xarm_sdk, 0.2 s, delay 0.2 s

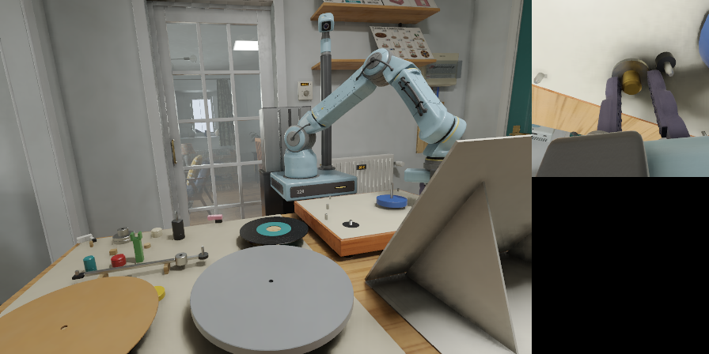R 576 203 70, 0 0 -100, -74 -67 0, 26. Base. Camera 1113 -374 287, -96 19 -19, 20 98 -5
arm.set_servo_cartesian([576.1, 203.4, 69.8, -179.8, 0.1, -48.0])
arm.set_gripper_position(305)
base.move(0.0, 0.0, 0.0)

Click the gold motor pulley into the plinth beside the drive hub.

arm.set_servo_cartesian([578.7, 193.3, 108.6, -179.9, 0.0, -45.0])
arm.set_gripper_position(351)
